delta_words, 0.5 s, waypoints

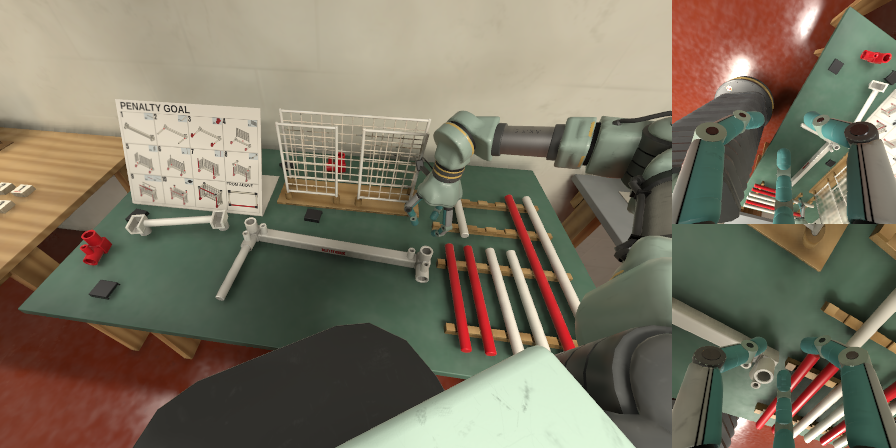R 232 517 468, 0 100 -1, 99 0 -17, 45, tips 0 -31 146, 26 15 147, -26 15 147. L -447 228 150, 1 100 0, -75 1 66, 52, tips 0 34 147, 29 -17 147, -29 -17 147. Base. Head -22 48. Camera 611, 0 74 67, 100 0 0

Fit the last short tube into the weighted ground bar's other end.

R right 142 down 10 away 106 tipaway 1 ccw 2 close 1t500500500i500500500m500500500 L right 1 open 1i500500500m500500500 B500500500
